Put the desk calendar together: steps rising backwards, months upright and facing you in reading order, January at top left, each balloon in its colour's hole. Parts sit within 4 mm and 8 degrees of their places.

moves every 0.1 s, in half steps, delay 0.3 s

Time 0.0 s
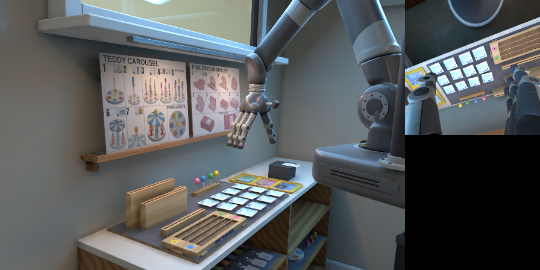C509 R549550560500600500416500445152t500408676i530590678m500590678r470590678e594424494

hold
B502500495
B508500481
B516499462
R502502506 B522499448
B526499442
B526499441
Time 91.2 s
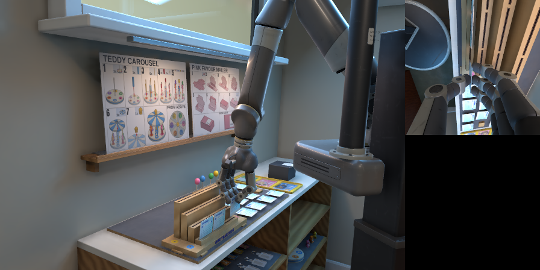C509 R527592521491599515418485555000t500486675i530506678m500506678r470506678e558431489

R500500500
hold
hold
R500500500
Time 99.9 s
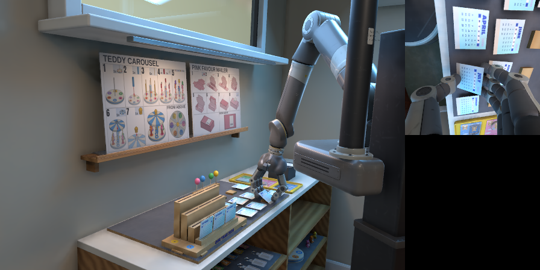C509 R569610589486598510418483555037t500462676i530522678m500523678r470522678e600451551

R507500495503500501500t500510500i500496500m500496500
R505500496503500501500t500501500i500499500m500499500
R505496496t500501499i500498499m500498499r500498499
R509492496497500499500i500498499
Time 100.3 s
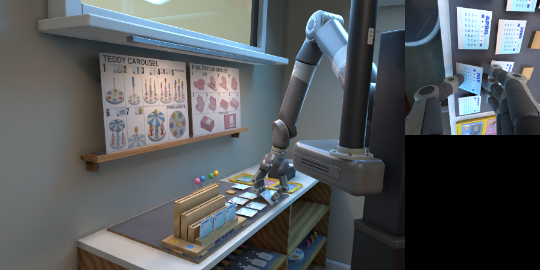C509 R570610588484598511419481555026t500472676i530521678m500521678r470520678e603451551

R511484495497500497500t500504499i500495499m500495499r500496499
R512478493498500496500
R513478490498500496500t500505501i500497501m500497501r500496501
R515480489496500495500t500502501i500497501m500497501r500497501
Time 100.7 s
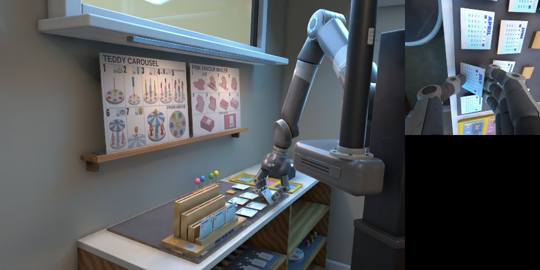C509 R572609587484598510419481555022t500474675i530519677m500519677r470518678e604449549

R515484489t500503501i500496501m500497501r500496501
R511486491t500504500i500495500m500495500r500495500
R507490495t500505500i500494500m500495500r500494500
R504494498t500505500i500495500m500495500r500495500
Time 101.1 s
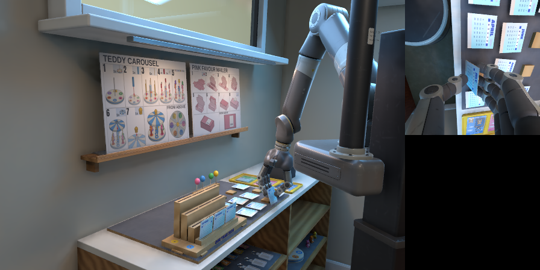C509 R575604585487599509418484555013t500478676i530514678m500515678r470514678e604445546

R502496499t500504500i500496500m500496500
Rt500505500m500497500
R500494500t500505500
R501488502t500501499i500498499r500498499
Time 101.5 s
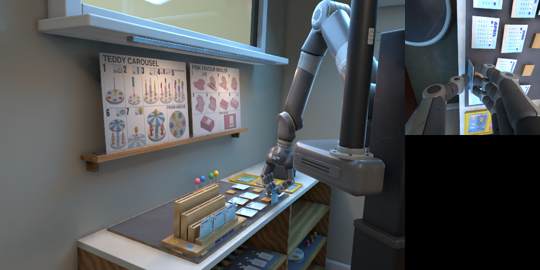C509 R576603584487599508418485555003t500483676i530508678m500509678r470508679e605443544

R500480500t500503498i500496498m500497498r500496498
R501478497t500505497i500495498m500496498r500495498
R500484500t500507497r500495498
hold
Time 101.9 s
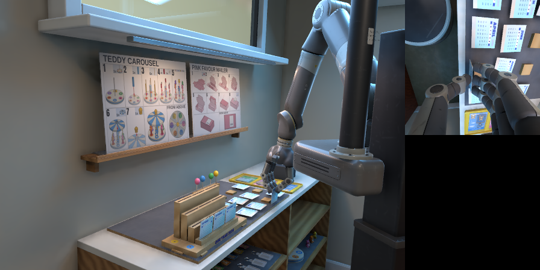C509 R577601584487599508418485555000t500485676i530507678m500507678r470507678e606442542

hold
hold
R492488492
R483476481502500499500
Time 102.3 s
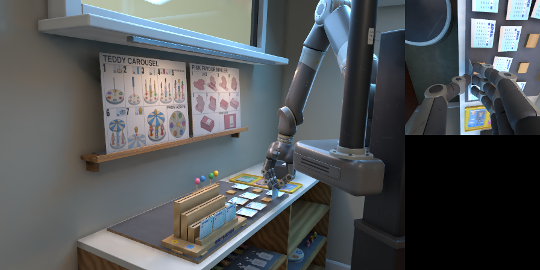C509 R577598584487599508418485555000t500486675i530506678m500506678r470506678e606440541

R461474460
R441480440502500499500
R431482432504500498500
R427482427
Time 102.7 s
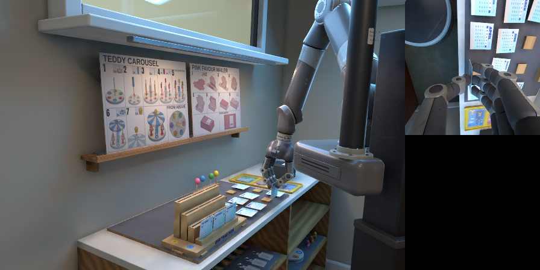C509 R574594581487599509418484555000t500486675i530506678m500506678r470506678e603436536

R426482425501500497500
R429484426501500497500e440482441
R427482427504500498500e448484442
R426482425e455484441
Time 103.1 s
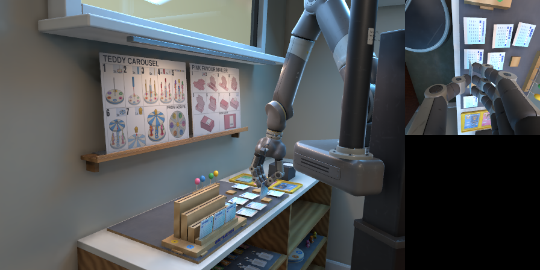C509 R558590566488599511418484555000t500486675i530506678m500506678r470506678e588431524

R429484426502500499500e460488443
R432486425e463492444
R434488424502500499500e462494442
R436492423
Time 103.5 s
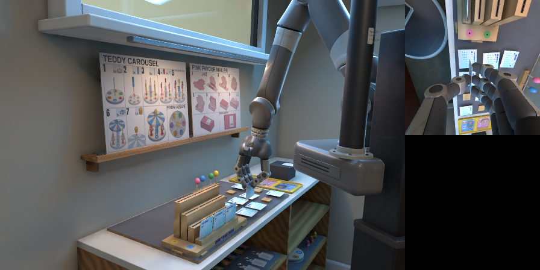C509 R542587549489599513418484555000t500486675i530506678m500506678r470506678e577428511

R435494421
R438496418
R438498413500500500500
R440498413
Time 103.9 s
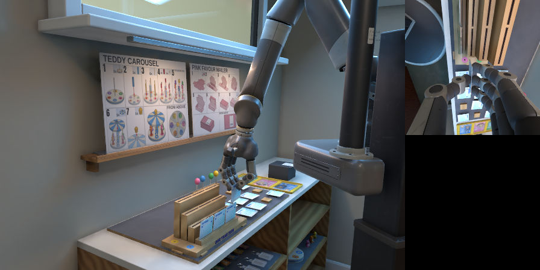C509 R527584532490598515418484554000t500486675i530506678m500506678r470506678e569427498

R442500412
R443502414
R442502416
R446500421
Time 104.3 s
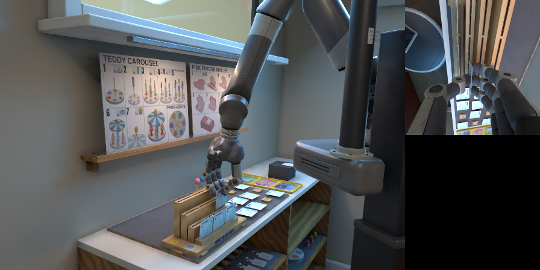C509 R514584513490598515418484554000t500486675i530506678m500506678r470506678e562428485

R459504437500500500500
R474508459
R485508480500500500500
R493502494
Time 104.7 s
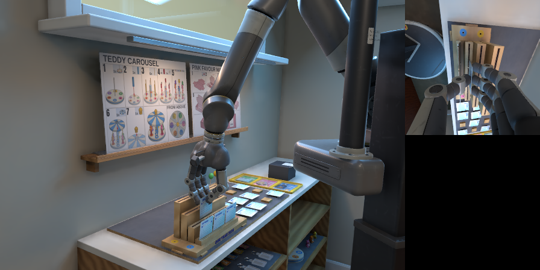C509 R502584495490598515418484554000t500486675i530506678m500506678r470506678e557431476

hold
hold
hold
hold
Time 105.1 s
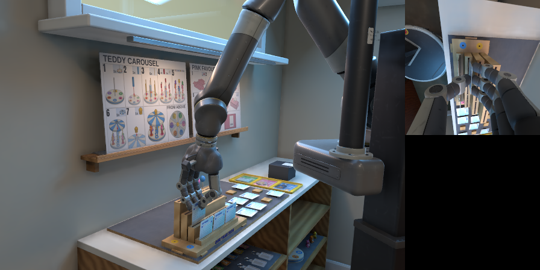C509 R499585491491598515418484554000t500486675i530506678m500506678r470506678e555432474

hold
R500502500502500499500
R501504497504498498500
R500504496506498498500
R498506496
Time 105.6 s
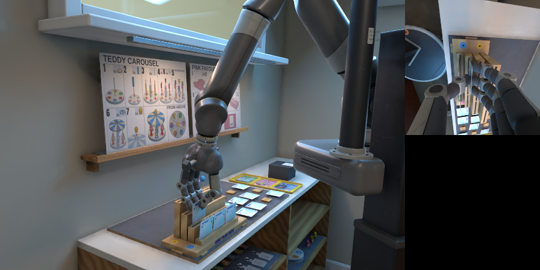C509 R499585491491598516418484554000t500486675i530506678m500506678r470506678e555432474

R499506498502500499500
R500504500
R499504498
R498504496
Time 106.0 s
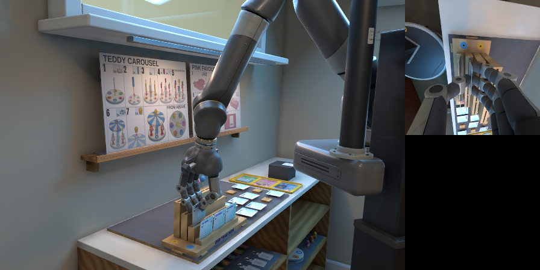C509 R499587491492598518417483553000t500486675i530506678m500506678r470506678e553433471

R498504496
R501504502494500502500
R502506506490500507500
R504508509488500507500
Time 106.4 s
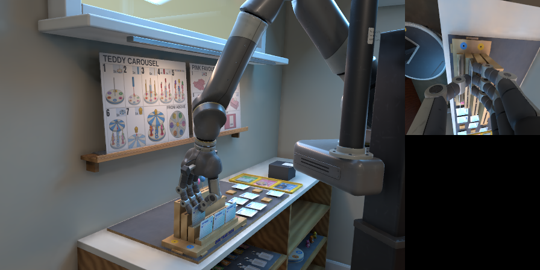C509 R498588490492598518417483553000t500486675i530506678m500506678r470506678e552434470

R506508508488498507500
R505504507492500506500
hold
hold
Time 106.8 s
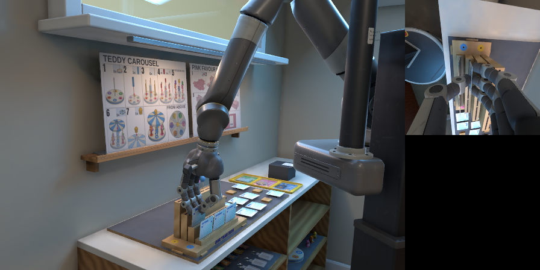C509 R499589491487599510417484554000t500486675i530506678m500506678r470506678e553433478

Rm500498499r500497499
Rt500503499i500498499m500499500r500499500
R502498499t500499500i500501500m500501500r500501500
Rt500498500i500502500m500502500r500502500
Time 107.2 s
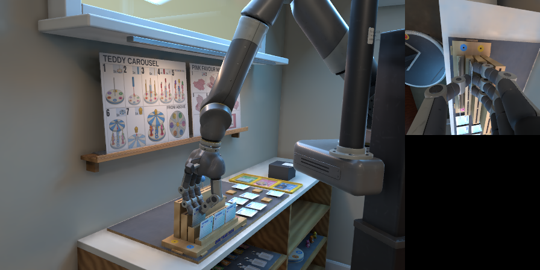C509 R499590492486599509418483555000t500486675i530506678m500506678r470506678e553433480

Rt500497500i500503500m500503500r500503500
Rt500497500i500504500m500504500r500503500
Ri500505500m500506500r500505500
Rt500500501i500506500m500505500r500506500
Rt500501500
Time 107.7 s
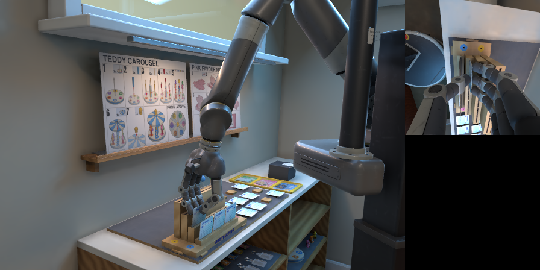C509 R500589492486599509418483555002t500483675i530509678m500509678r470509678e554433480

R502500499
R504498498m500501500
hold
hold
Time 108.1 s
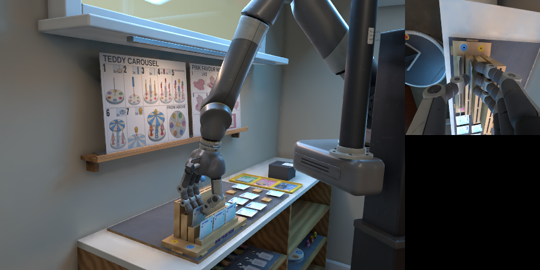C509 R500589492486599509418483555009t500482676i530514678m500514678r470514678e554433480

hold
R500484500
R502466504
R511456519
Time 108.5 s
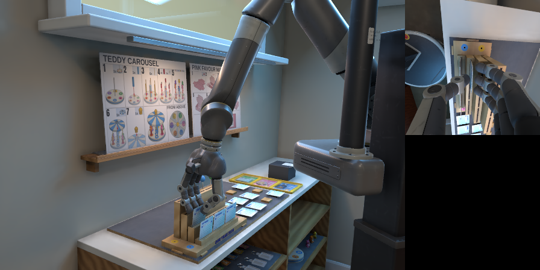C509 R500589491486599509418483555009t500483676i530515678m500514678r470515678e554433480

R522454541t500496500i500505500m500505500r500505500
R534464568t500487500i500513500m500513500r500513500
R542478586t500480500i500518500m500518500r500518500
R546484596i500516500m500516500r500516500
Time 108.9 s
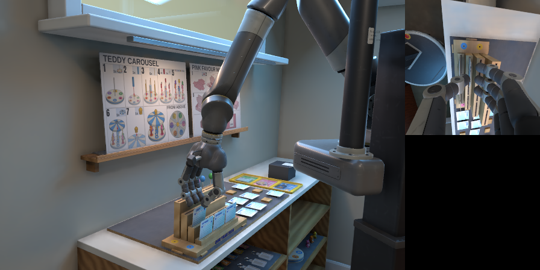C509 R501582494486599509418483555009t500483676i530515678m500515678r470515678e563427483

R546486596
R547484597m500505500
R548486595
R546490596
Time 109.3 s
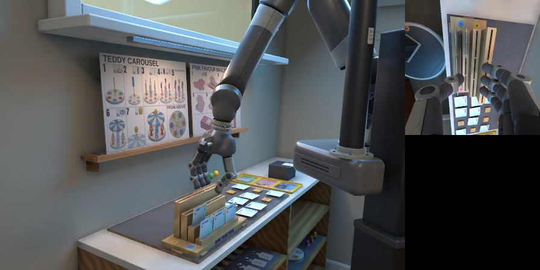C509 R511576513486599509418483555044t500465676i530533678m500533678r470533678e572424493

R547494597
R549504597
R546514596
R545524594
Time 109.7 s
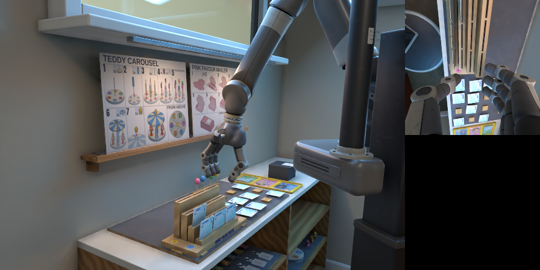C509 R521574535486599509418483555050t500462676i530536678m500536678r470536678e580424503

R544530592
R545538589
R543542588
R542544586502502499500
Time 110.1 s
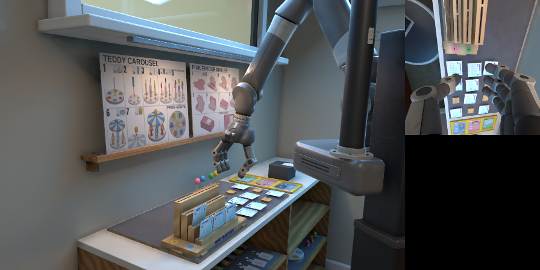C509 R531578556486599508418484555050t500462676i530536678m500536678r470536678e584428517

R543544588
R545542587
R544544586500500500500
R540548581
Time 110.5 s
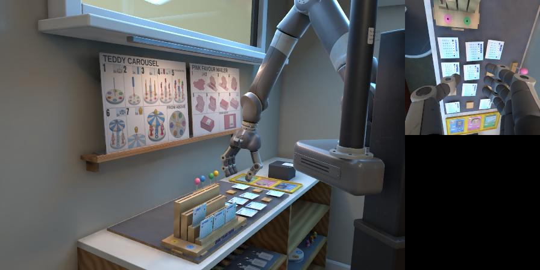C509 R541587575487599509418484555050t500462676i530536678m500536678r470536678e587437532

R533550571
R521546543
R509538516
R502522504
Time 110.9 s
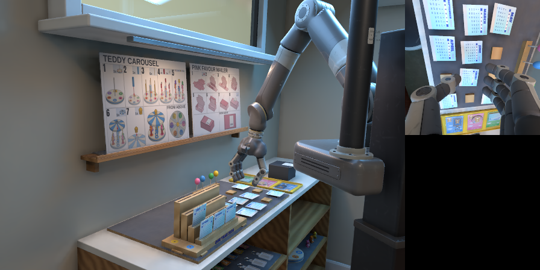C509 R550598594487599508418485555050t500462676i530536678m500536678r470536678e592448546

R500508500
hold
hold
hold
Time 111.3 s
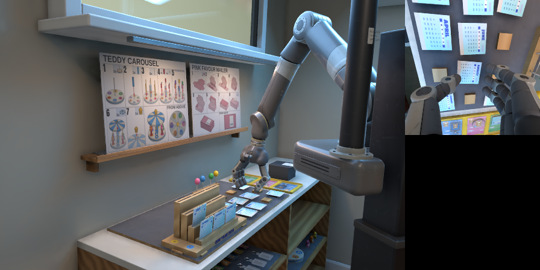C509 R552605598487599508418484555050t500462676i530536678m500536678r470536678e592452550

hold
hold
R498512501
R496524502500502500500
R498524501
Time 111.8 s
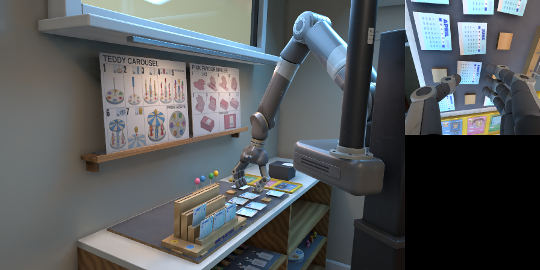C509 R552605598487599509418484555050t500462676i530536678m500536678r470536678e591452550

R499516498
R496508502
R493504505
R493500505
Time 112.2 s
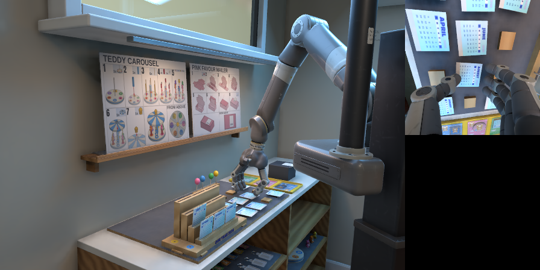C509 R552609598487599509419484556050t500462676i530536678m500536678r470536678e590455552

R493498505
R492500506
R491502504
R494504502
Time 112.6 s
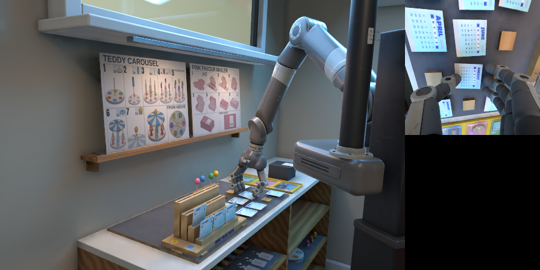C509 R550609599487599509419484556050t500462676i530536678m500536678r470536678e589456552

R498506501
hold
hold
R498502501
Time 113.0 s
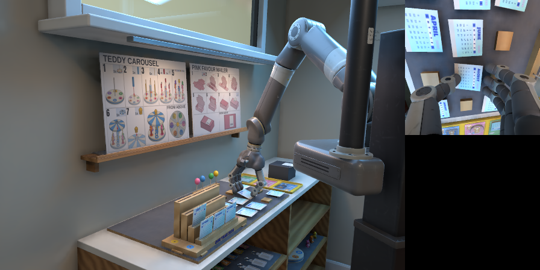C509 R549610600487599509419484556051t500462676i530536678m500536678r470536678e588457553

hold
Rt500500501
hold
R500502500i500496500m500496500r500495500
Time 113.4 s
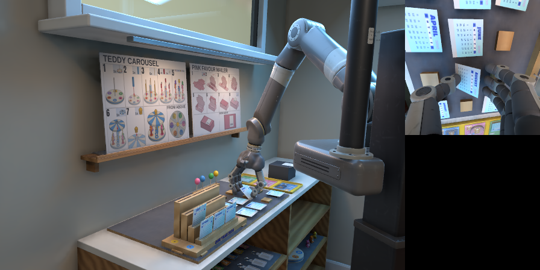C509 R549610600487599509419484556051t500462676i530536678m500536678r470536678e588457553

R504502498i500488500m500488500r500488500
R506502498501500502500i500488500r500488500
R506502498503500503500i500488500m500488500r500488500
R507500495t500503499i500501500m500502500r500501500
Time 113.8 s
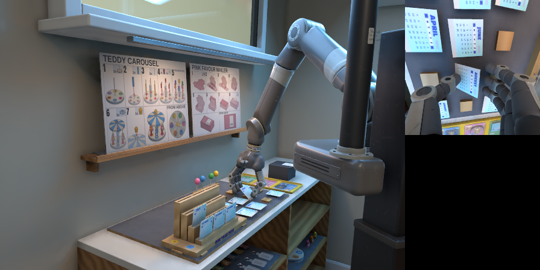C509 R549610600487599509419485556049t500462676i530534678m500534678r470533678e588457553

R507500495501500502500t500506498i500503499m500503499r500502499
R506500498502500504500t500510498i500500499m500500499r500499499
R507500497t500509498i500497499
R507500495501500502500t500504501i500496501m500497501r500496501
